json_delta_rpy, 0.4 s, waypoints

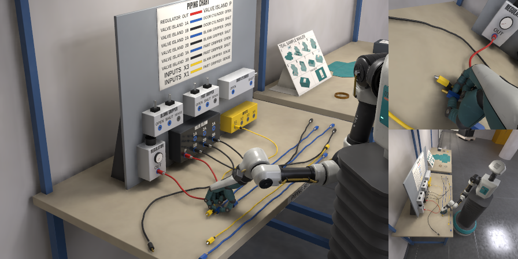R 453 -302 -1, 15 16 -98, 74 -67 0, 2, tips 18 34 106, 18 59 108, 6 44 68, -10 41 61, -22 40 55. Base. Camera 909 1140 963, -23 -89 -40, -97 25 -1

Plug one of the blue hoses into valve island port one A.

{"arm": {"position": {"x": -2.0, "y": 2.0, "z": -0.2}, "rotation": {"roll": 0.2, "pitch": 0.0, "yaw": 0.4}, "grip": 0.11, "thumb": {"thumb_x": 0.0, "thumb_y": -6.3, "thumb_z": 0.2}, "index": {"index_x": -0.7, "index_y": 7.1, "index_z": -0.3}, "middle": {"middle_x": 0.0, "middle_y": -2.0, "middle_z": 4.0}, "ring": {"ring_x": 0.0, "ring_y": 0.0, "ring_z": 2.0}, "little": {"little_x": 1.0, "little_y": -1.0, "little_z": 3.9}}, "base": {"forward": 0.1, "left": 0.0, "turn_left": 0.0}}
